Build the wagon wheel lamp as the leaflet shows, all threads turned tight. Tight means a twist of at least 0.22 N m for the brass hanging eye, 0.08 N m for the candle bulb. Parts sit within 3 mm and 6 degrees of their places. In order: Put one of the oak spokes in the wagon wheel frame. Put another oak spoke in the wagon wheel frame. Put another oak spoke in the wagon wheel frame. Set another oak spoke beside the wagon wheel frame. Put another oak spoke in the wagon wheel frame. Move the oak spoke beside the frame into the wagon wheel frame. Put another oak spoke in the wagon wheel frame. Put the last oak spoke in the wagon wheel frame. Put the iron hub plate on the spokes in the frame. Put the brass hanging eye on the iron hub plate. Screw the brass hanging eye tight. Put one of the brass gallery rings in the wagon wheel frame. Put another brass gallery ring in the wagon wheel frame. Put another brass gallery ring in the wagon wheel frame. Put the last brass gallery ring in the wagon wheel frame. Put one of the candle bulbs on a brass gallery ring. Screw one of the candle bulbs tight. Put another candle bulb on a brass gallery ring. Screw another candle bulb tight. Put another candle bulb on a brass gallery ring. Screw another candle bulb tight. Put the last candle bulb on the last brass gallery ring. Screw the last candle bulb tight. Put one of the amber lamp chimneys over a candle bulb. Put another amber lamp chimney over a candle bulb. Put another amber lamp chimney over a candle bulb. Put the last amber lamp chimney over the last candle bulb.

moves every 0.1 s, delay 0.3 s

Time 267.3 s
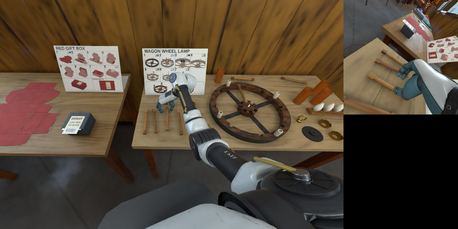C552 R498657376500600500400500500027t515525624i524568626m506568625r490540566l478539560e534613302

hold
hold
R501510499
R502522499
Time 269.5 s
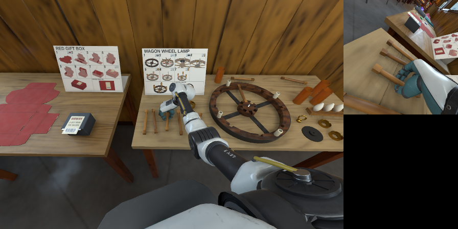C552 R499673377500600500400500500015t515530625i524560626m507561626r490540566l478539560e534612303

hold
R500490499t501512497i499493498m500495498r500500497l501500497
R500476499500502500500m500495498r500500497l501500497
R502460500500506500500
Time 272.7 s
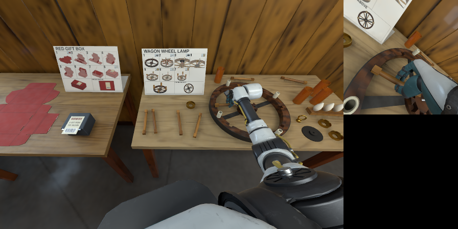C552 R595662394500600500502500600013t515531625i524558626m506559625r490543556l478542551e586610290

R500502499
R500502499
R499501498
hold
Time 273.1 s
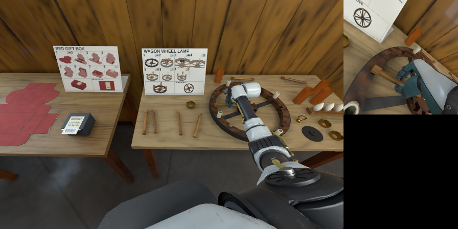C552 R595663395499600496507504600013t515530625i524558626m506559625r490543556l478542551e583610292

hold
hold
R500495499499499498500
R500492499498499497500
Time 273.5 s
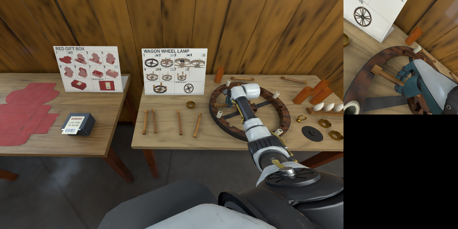C552 R595664394499600496507504600013t515531625i524558626m506559625r490543556l478542551e583610292

hold
R498497499
R499502499
R499504499
hold
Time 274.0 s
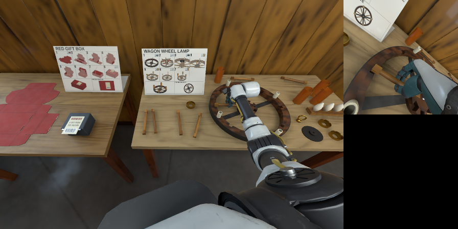C552 R595662395501600495506505600013t516530625i524558626m506559625r490543556l478542551e582610293

hold
hold
R500494499499499498500
R500492499498499497500
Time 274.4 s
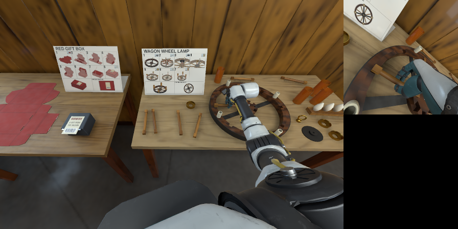C552 R595664395501600494506506600013t516530625i524558626m506559625r490543556l478542551e581610294

R499493499t502513496m500497499
R499497499499500498500
R499501499500500499500
R499503499
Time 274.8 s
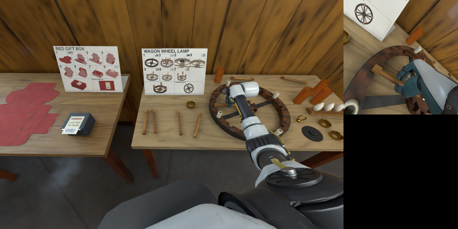C552 R595663395503600493505507600013t516530625i524558626m506559625r490543556l478542551e581610294

R499502498
hold
hold
hold
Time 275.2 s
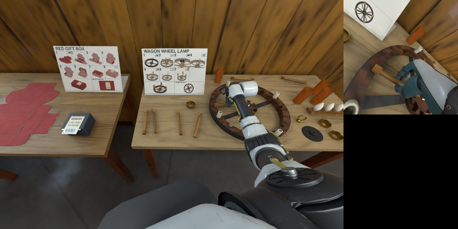C552 R595664395504600492505507600013t516531625i524558626m507559625r490543556l478542551e580610295

R500502499500500501500
R500506498500500502500
R499508498
R499506498
R499503499
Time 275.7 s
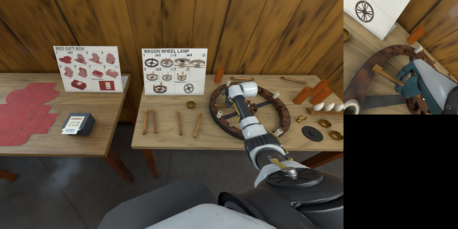C552 R595665395504600492505507600013t516531625i524558626m507559625r490543556l478542551e580610295

hold
hold
Rt501509498i499495498
Rt500503499i500498499m500499499
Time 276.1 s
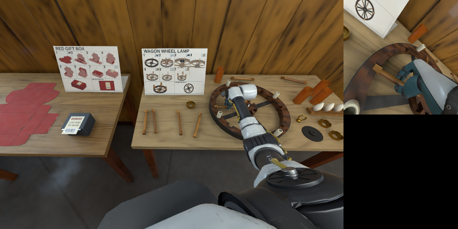C552 R595668394503600492505507600013t516531624i524558626m507559625r490543556l478542551e579610295

Rt500499500i500501500m500501500
Rt500497500i500503500m500503500
Rt500495500i500505500m500505500
Rt500493500i499511499m500508500r500498504l500499504
Rt500497500i499508499m500506500l500499503
Rr500498507l501498506
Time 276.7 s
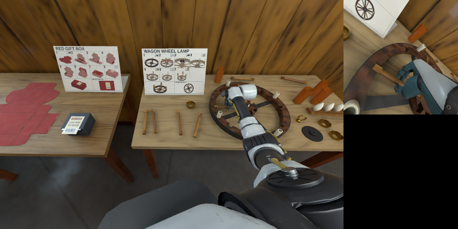C552 R595668394503600492505508600017t515529625i524560626m507561625r490543556l478542551e579610295

Rt500502500i500501500r500499504l500499503
R500496498i500499500r500500504
R499493498r500500502l500500502
R499484499501499500500r500500502
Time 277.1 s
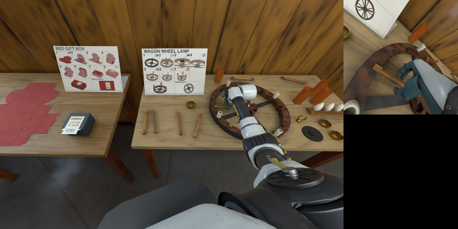C552 R595668394503600492505508600029t515524625i523569625m507568625r490541561l478540555e579610295

R495476499501496500500r500500502
R479477499501489500500l501500502
R461484498501481501500r500499501
R447492498501474501500
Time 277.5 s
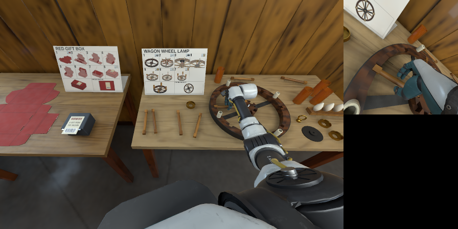C552 R595665394503600493504507600027t515526625i523568625m507568625r490541564l478539558e581610294

R445495497501470501500
R445497492501468502500
R450498485501468502500
R454498476501468502500
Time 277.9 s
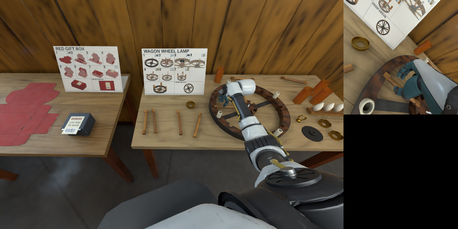C552 R580660394504600495476505597027t515526625i523568625m507568625r490540566l479539559e578612294

R460498469501468502500
R465499461501468502500
R469499455500469502500
R474501454500472502500
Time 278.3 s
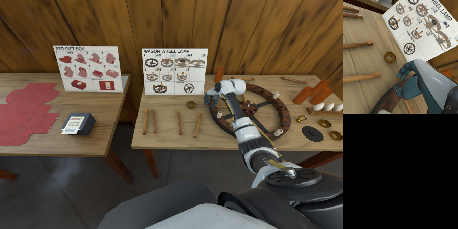C552 R562659389504600498441504581027t515526625i523568625m507568625r490540566l479539559e576614292

R477504458499476502500
R483509468499482502500
R490512479499488501500
R495509489
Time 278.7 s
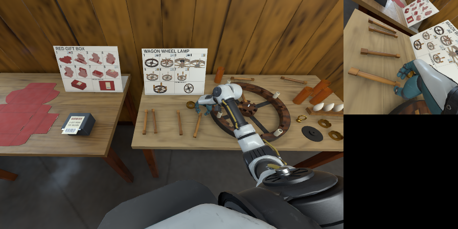C552 R548660372502600501411501546027t515526625i523568625m507568625r490540566l479539559e581618283

hold
hold
hold
hold
